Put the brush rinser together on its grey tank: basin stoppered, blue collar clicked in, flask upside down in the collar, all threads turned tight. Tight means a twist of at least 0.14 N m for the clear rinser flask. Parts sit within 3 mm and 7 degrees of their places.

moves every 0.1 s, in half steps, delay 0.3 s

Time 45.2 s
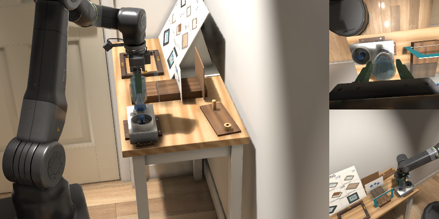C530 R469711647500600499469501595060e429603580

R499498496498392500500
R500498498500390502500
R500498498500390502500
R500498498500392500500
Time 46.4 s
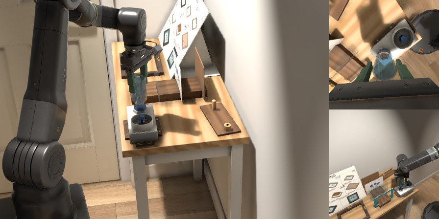C530 R469711647500600499468499405060e429603580

R500498498500392502500
R500498498500392502500
R500498498500398500500
R500498498500436500500
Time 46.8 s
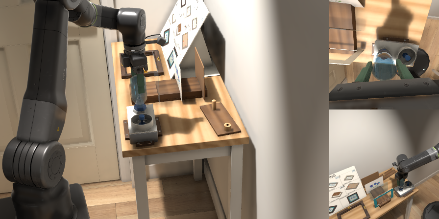C530 R469711647500600499549499413060e429603580

hold
hold
R500498498500500500488
hold
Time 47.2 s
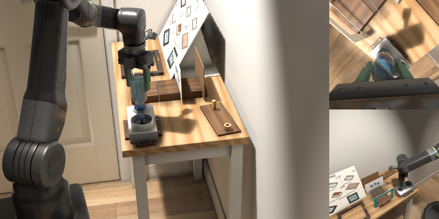C530 R469711647500600499585499447060e429603580

hold
hold
hold
hold
R500498498500508500500
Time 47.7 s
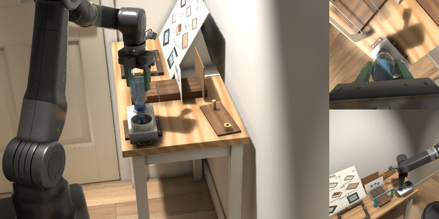C530 R469711647500600499585499447051e429603580

R500498498500546500496
R500496498501588498500
R500496498501606498500
R500494498500608500500
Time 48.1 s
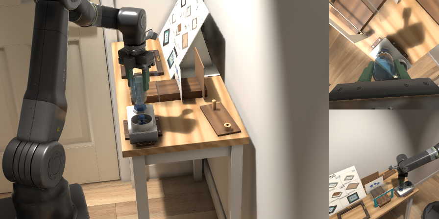C530 R469711647500600499575499434051e429603580

R500496498500610500500
R500498498500610498500
R500498498500608498500
R500498498501608498500
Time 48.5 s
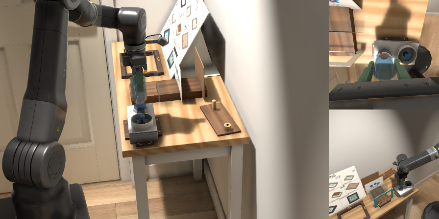C530 R469711647500600499503499400051e429603580

R500498498501610498500
R500498498500610500500
R501498498500608500500
R500498498500608498500
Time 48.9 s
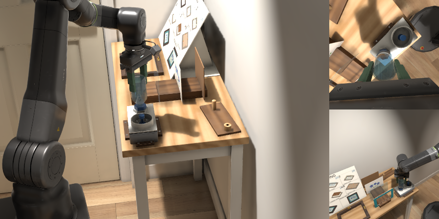C530 R469711647500600499428500431051e429603580

R500498498500610498500
R500498498500610498500
R501498498500610500500
R500498498502608500500
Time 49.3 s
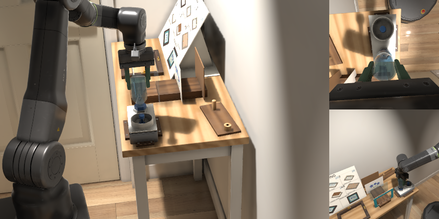C530 R469711647500600499400500507051e429603580

R500498498501608498500
R500498498500610498500
R500498498500610500500
R500498498500608500500
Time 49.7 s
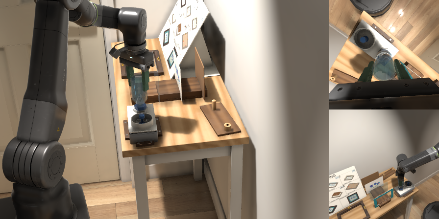C530 R469711647500600499438500578051e429603580

R499498496500608498500
R499498496500610498500
R500498498500610498500
R500498498500610500500
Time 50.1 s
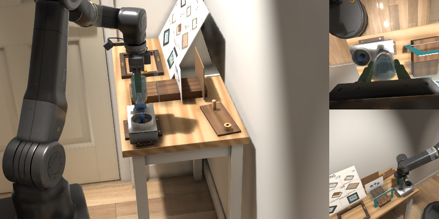C530 R469711647500600499516501599051e429603580

R500500498502608500500
R500500498501608498500
R500500498500610498500
R500500498500602500510
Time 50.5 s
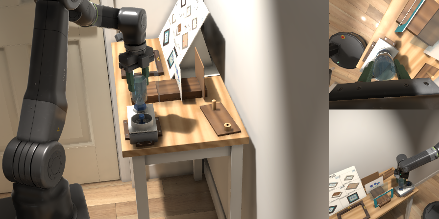C530 R469711647500600499584500554051e429603580

R500500498500562500509
R500498498500522500500
hold
R500498498500492500500
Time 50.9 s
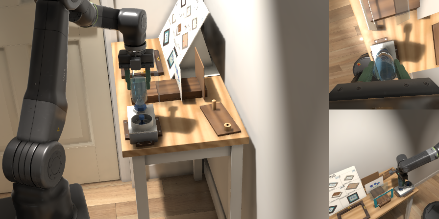C530 R469712647500600499599500488061e429603581

R500500498500452500500
R500500498500412500500
R500500498500394500500
R500500498500392502500
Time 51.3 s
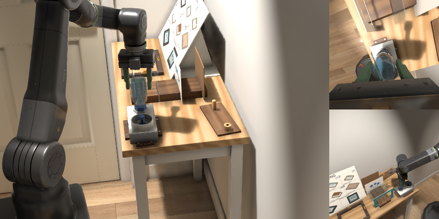C530 R469712647500600499600500502060e429603581

R499498496500392502500
R499498496500392500500
R500498498500390500500
R500498498500398502500
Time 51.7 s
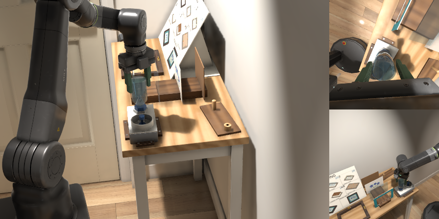C530 R469712647500600499567501574060e429603581

R500498498500438502500
R500498498500478500500
hold
R500500498500502500488
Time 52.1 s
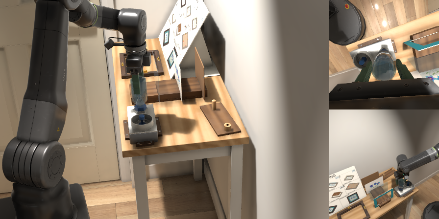C530 R469712647500600499505501600060e429603581

hold
R500498498
hold
hold
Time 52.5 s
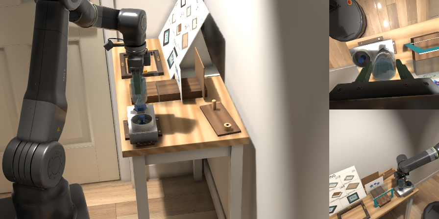C530 R469712647500600499504501600060e429603581

hold
R500498498500506500500
R500496498500540500496
R500496498500578500500
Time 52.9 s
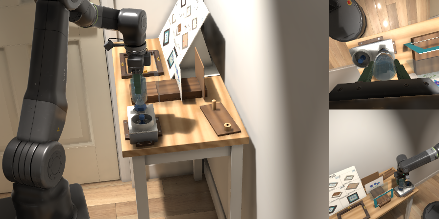C530 R469712647500600499504501600051e429603581

R500496498500596498500
R500498498501592498500
R500498498502556500500
hold
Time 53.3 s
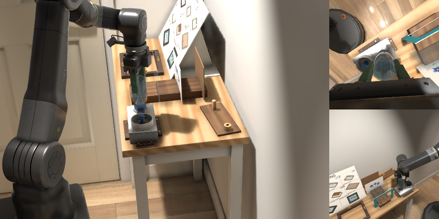C530 R469712647500600499551501586051e429603581

R500498498500504500500
hold
hold
R500496498500510500500
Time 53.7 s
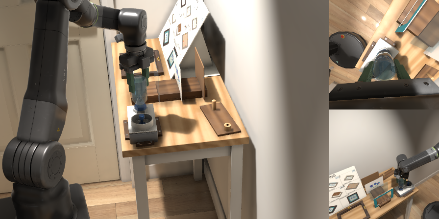C530 R469712647500600499571501571051e429603581

R500496498500522500500
R500498498500526498500
R500498498501524498500
R500498498502524500500
R500498498500526500500
